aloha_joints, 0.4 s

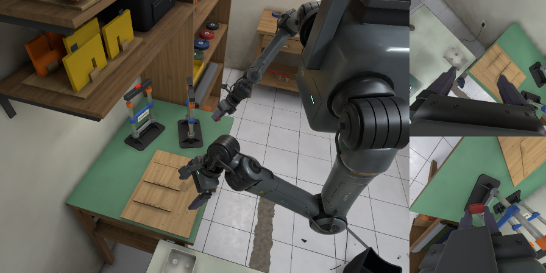R joints -15 69 -45 113 2 -40 -61, 319 -372 171, 49 -4 -87, 63 71 32, 29. L joints -10 3 -5 133 -26 -98 -126, 408 202 372, 42 5 -90, 36 -93 11, 94. Torso joints 696. Base. Camera 371 645 1088, 0 -69 -73, -100 -5 5
[-0.182, 0.049, -0.088, 2.319, -0.461, -1.718, -2.199, 1.00, -0.259, 1.198, -0.777, 1.967, 0.028, -0.701, -1.070, 0.31, 0.696, 0.000, 0.000, 0.000]

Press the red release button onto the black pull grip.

[-0.182, 0.049, -0.087, 2.319, -0.461, -1.717, -2.200, 1.00, -0.208, 1.115, -0.709, 1.785, -0.313, -0.582, -0.723, 0.00, 0.696, 0.000, 0.000, 0.000]
